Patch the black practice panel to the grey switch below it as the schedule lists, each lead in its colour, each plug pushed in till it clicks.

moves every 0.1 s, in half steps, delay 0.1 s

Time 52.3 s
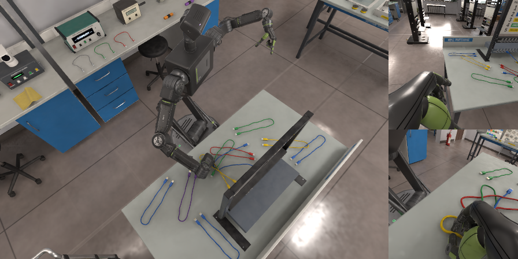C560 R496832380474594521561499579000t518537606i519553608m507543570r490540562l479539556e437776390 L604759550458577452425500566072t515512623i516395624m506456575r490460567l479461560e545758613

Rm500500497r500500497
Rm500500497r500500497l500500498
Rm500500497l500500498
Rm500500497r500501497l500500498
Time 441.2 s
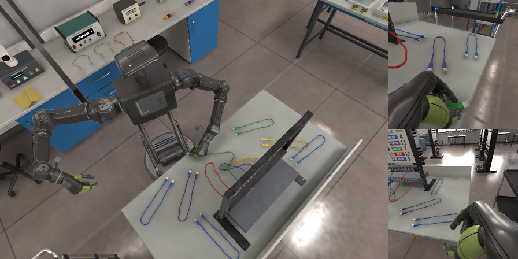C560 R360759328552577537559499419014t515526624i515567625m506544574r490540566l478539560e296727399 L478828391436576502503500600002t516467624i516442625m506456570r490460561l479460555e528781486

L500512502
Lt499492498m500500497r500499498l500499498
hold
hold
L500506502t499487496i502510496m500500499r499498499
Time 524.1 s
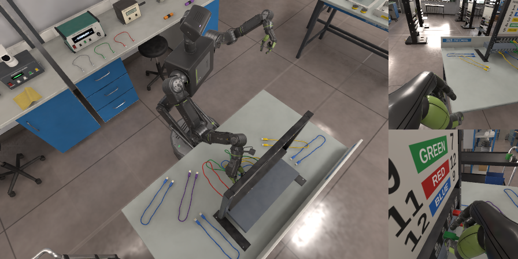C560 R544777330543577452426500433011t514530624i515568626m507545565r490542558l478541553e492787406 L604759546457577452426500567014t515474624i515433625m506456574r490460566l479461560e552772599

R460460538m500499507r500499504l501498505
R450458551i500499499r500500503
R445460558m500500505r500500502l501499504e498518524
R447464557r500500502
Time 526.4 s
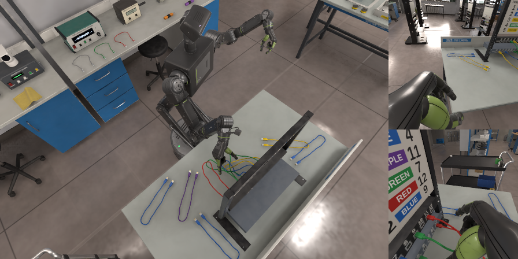C560 R529764347543577452426500433072t515488623i515606623m507544574r490540566l479539559e489791410 L604759546457577452426500567014t515474624i515433625m506456574r490460566l479461560e552772599

R492502513502490500500t500517500i500481497
R488504525502482500500t500515498i500484495
R484504536502476502500t500510492i501486483
R483506544503470505500t501511485i501489486
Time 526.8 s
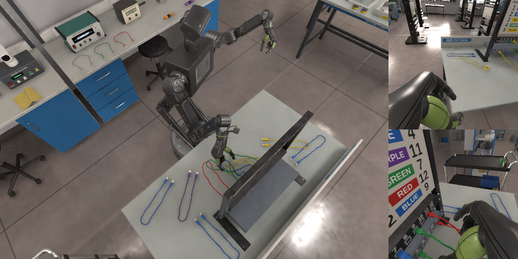C560 R527765351547577457433500426045t515505623i515586620m507544574r490540566l479539559e486794412 L604759546457577452426500567014t515474624i515433625m506456574r490460566l479461560e552772599

R483506546503468505500t501510486i501490490
R483508546503468505500t501512489i501490497
R483508546503468505500t501512495i501489499e491518531
R485508544504468503500i501495500e508518544
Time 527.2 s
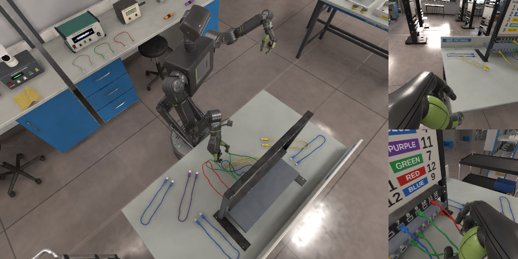C560 R525767362552580470452499412024t516518607i517572608m507544574r490540566l479539559e482798417 L604759546457577452426500567014t515474624i515433625m506456574r490460566l479461560e552772599

R488506541504472503500t501509500i500495500e515514545
R490504529504480503500t500500499i501497499e515508533
R491502517502488502500t500497500i500498500e511504522
Rt500499500e506502511
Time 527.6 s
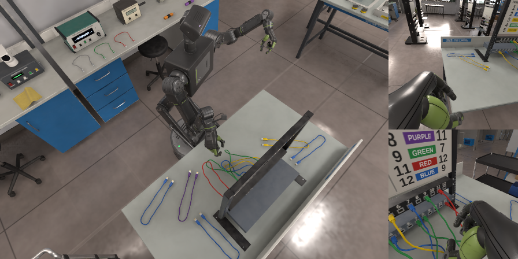C560 R523768370555581482468500405013t517526606i518565607m507544574r490540566l479539559e484800424 L604759547457577452426500567014t515474624i515433625m506456574r490460566l479461560e552772599

R496500501500498500500t501502501
R498500500t501504500
Rt500503499i501496499
Rt501509496i502490496m500500497r500500498l500500498
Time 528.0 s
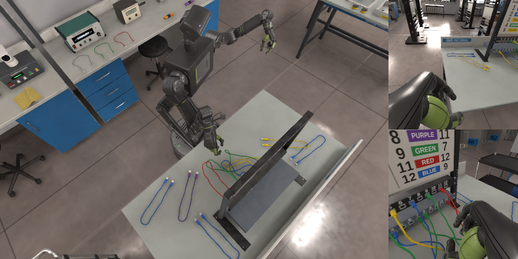C560 R522769371555582483470500405012t518527607i517565608m507544574r490540566l479539559e484800425 L604759546457577452426500567014t515474624i515433625m506456574r490460566l479461560e552772599

Rt500502499i500498499m499500500r500500501l501500500
Rt500500501i499504501r500500501l500500501 B502501503
B507504513
Rm500500501 B514510528
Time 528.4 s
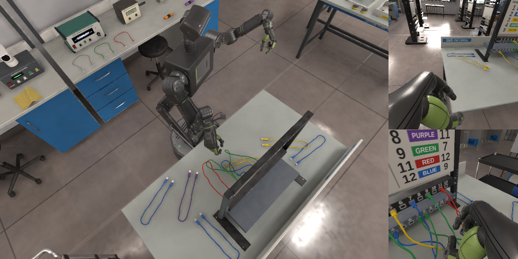C560 R524769371555581483471500404008t518530606i518563607m506543573r490540566l479539559e487800425 L604759547457577452425500567014t515474624i515433625m506456574r490460566l479461560e552772600

B521515543
Rt500499500 B527519554
B532522563
B535525569
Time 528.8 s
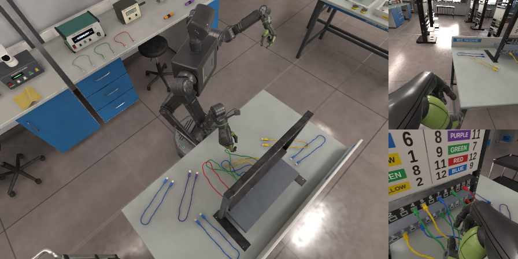C560 R553769379557581491484500401010t518529606i517565608m506543574r490540566l478539560e512800428 L608759565464577447417500556014t515474624i515433625m506456574r490460566l479461560e549772611

B536527573
B536527572
B534525569
B531522563
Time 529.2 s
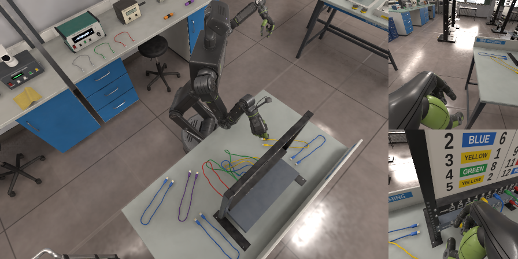C560 R597769401558582503506500400011t518529606i517565608m506543574r490540566l478539560e546800440 L612759594476577440407500537014t515474624i515433625m506456574r490460566l479461560e543772626

B526519553
B520514541
B514509527
B507504513
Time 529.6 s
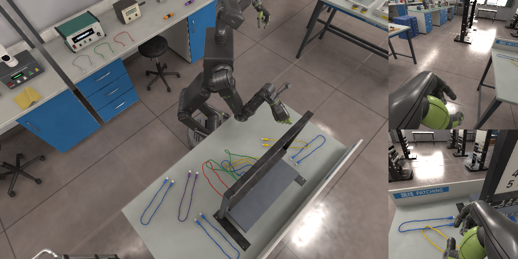C560 R623769421556582511520500402011t518529606i517565608m506543574r490540566l478539560e564800450 L609760614486576437403500523014t515474624i515433625m506456574r490460566l479461560e537772634

hold
hold
hold
hold
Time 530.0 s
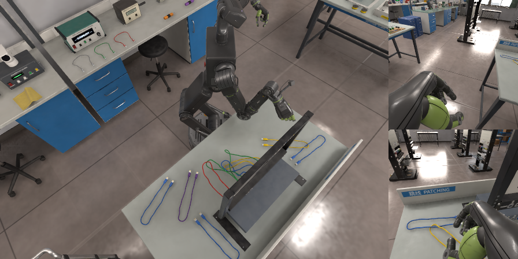C560 R625769421557582512521500402011t518529606i517565608m506543574r490540566l478539560e565800450 L608759615486577437402500521014t515474624i515433625m506456574r490460566l479461560e537772635

hold
hold
hold
hold
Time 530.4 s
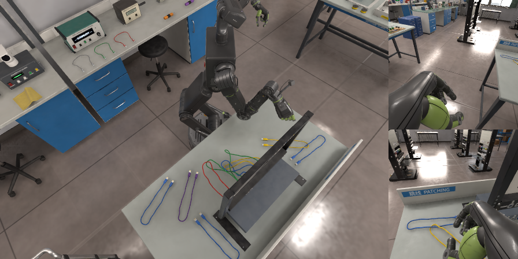C560 R625769422557582512521500402011t518529606i517565608m506543574r490540566l478539560e565800450 L609759615486577437402500521014t515474624i515433625m506456574r490460566l479461560e537772635

R507508495500498500500t500501500i500499500
R521520495500494502500t500506498i501494498m500500498r500500498l501500498
R540536492499488506500t500503499i500497499m500501500r500500499l501500499
R557550486497482506500t500508497i501493497m500500498r500500498l500500498e475506462
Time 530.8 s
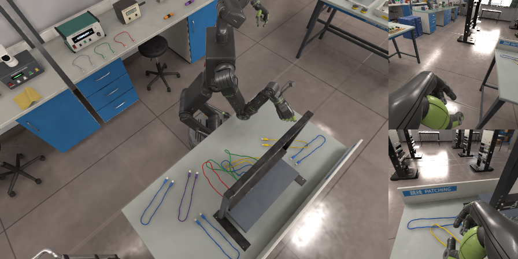C560 R628772422555582514524500403006t518532606i518563607m506543573r490540565l479539559e564801450 L609759615486577437402500521014t515474624i515433625m506456574r490460566l479461560e537772635

R567562484497478508500t501500500i500499500m500500501r500500501l500500501e465504426
R569566482497478508500t501504498i501495498m500500498r500500498l500500499e472498429
R569566482497478508500t500496502i499503502m500500502r500500501l500500501e488494458
R569566484497480506500r500500501e501494480
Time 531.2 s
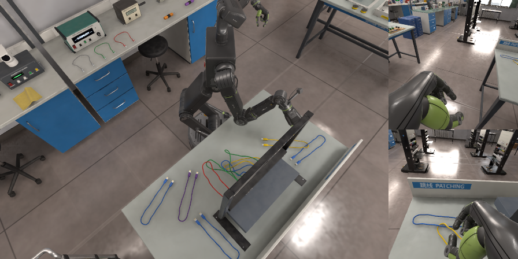C560 R643786419547586520540500408001t518535604i519559605m506543572r490540564l479539558e559801438 L609759615486577437402500521014t515474624i515433625m506456574r490460566l479461560e537772635

R567564488497482506500i499504502
R560564489497486504500
R556562488497488504500
R554562488497488504500
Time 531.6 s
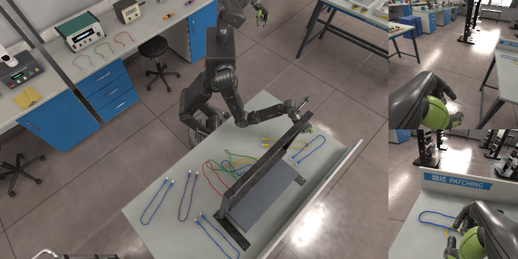C560 R657800417540589524551501414006t518532606i518563607m506543574r490540566l478539559e561799436 L609759615486577437402500521014t515474624i515433625m506456574r490460566l479461560e537772635

R555562486497488504500
R554562488495490503500
R554558490496490501500
R548552489496490501500
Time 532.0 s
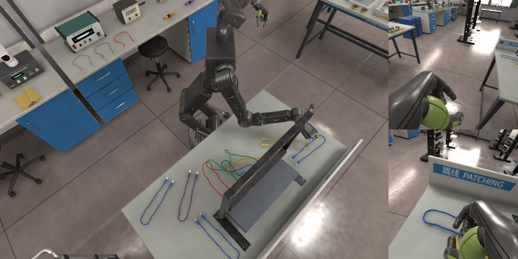C560 R669814414534591525558501418007t518531606i518563607m506543574r490540566l478539559e567796435 L609759615486577437402500521014t515474624i515433625m506456574r490460566l479461560e537772635

R534538491498494502500
R521522493498496500500
R509508495
R501502496500500500500
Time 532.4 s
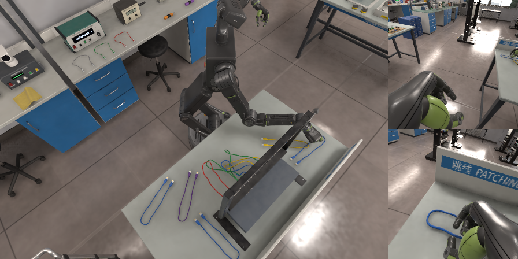C560 R676822413532591525562500421007t518531606i518563607m506543574r490540566l478539559e571794435 L609759615486577437402500521014t515474624i515433625m506456574r490460566l479461560e537772635

hold
hold
R508502501498498502500
R519506505497496504500
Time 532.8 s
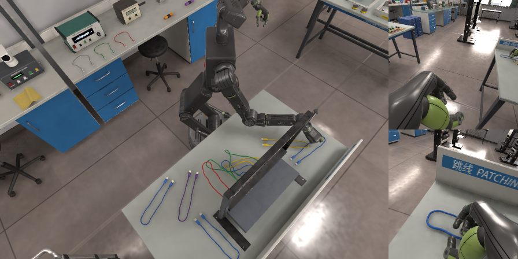C560 R677822413531592525562500422007t518531606i518563607m506543574r490540566l478539559e572793435 L609759615486577437402500521014t515474624i515433625m506456574r490460566l479461560e537772635

R531512509495494505500
R539516510493494505500
R533518507495496505500
R519520505497498504500
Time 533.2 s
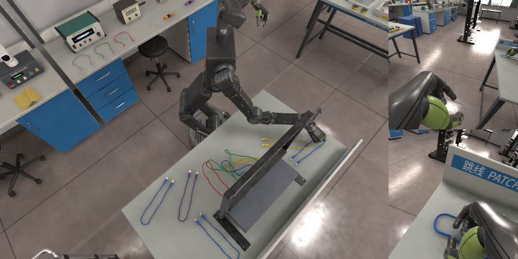C560 R684826415526594523565500424007t518531606i518563607m506543574r490540566l478539559e579788436 L609759615486577437402500521014t515474624i515433625m506456574r490460566l479461560e537772635

R506522501
R498522500
R498516498
R498510498
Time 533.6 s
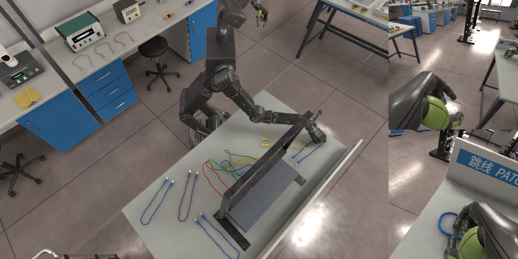C560 R685830415526594522565500424007t518531606i518563607m506543574r490540566l478539559e581787437 L609759615486577437402500521014t515474624i515433625m506456574r490460566l479461560e537772635

hold
R498500500
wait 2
R498502498
R498504498
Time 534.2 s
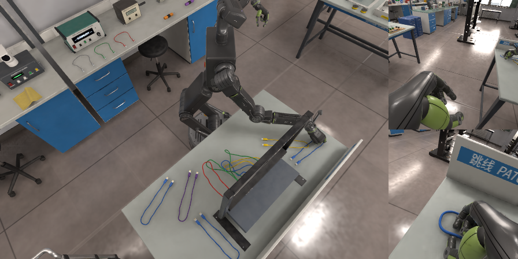C560 R685831415526594522565500424007t518531606i518563607m506543574r490540566l478539559e581787437 L609759615486577437402500521014t515474624i515433625m506456574r490460566l479461560e537772635

R498504498500498500500
hold
Ri500501501
Rt499499501
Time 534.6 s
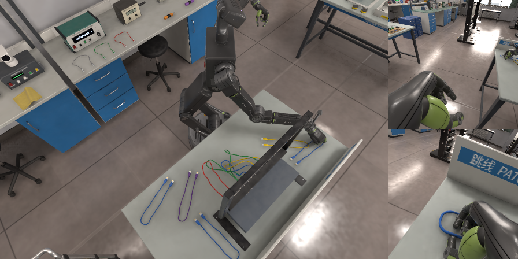C560 R686831415526594522566500425007t518531606i518563608m506543574r490540566l478539559e581787437 L609759615486577437402500521014t515474624i515433625m506456574r490460566l479461560e537772635

hold
R496502499
Rt499504501i500496501
R496502497t500505500i500495500
hold
Ri501494500
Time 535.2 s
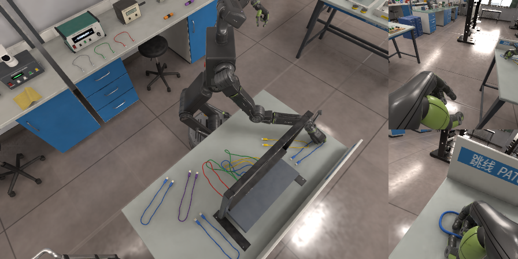C560 R685831415526594522566500425001t518535606i518559608m506543574r490540566l478539559e581787437 L609759615486577437402500521014t515474624i515433625m506456574r490460566l479461560e537772635

hold
Rt500501500i501495500
Rt500496500i501495499
hold
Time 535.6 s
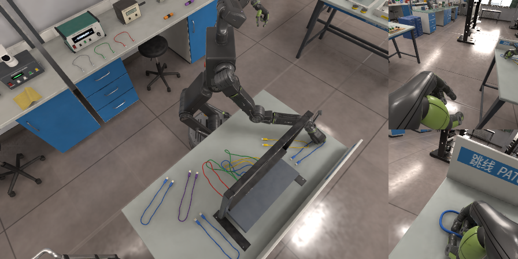C560 R685831415526594522566500425000t518536606i519554608m506543574r490540566l478539559e581787437 L609759615486577437402500521014t515474624i515433625m506456574r490460566l479461560e537772635

Ri500495499
Ri500496499
Ri500496499
Rt499503500i500498499
Rt500506498i501496497m500500497r500500498l501500498
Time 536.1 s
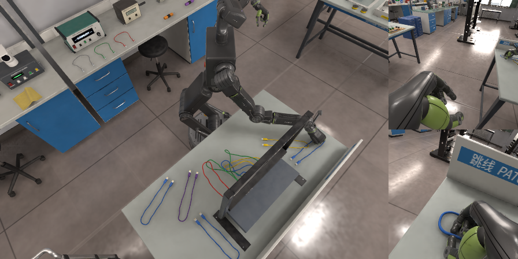C560 R685831415526594522566500425000t518532606i519550608m506543574r490540566l478539559e581787437 L609759615486577437402500521014t515474624i515433625m506456574r490460566l479461560e537772635

Rt500508497i501495496r500500497
Ri501494496m500500497l501501497
R498500500m500500497r500500497
Rm500500497r500500497l501500498
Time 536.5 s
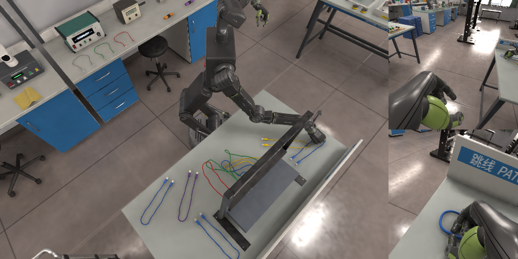C560 R685831415526594522566500425000t518535606i519551607m506543571r490540563l479540556e581787437 L609759615486577437402500521014t515474624i515433625m506456574r490460566l479461560e537772635

Rt500506498m500500497l500500498
Rm500500497r500500497l500500498
Ri501493496m500500497l500500498
Rm500500497r500501497l500501498
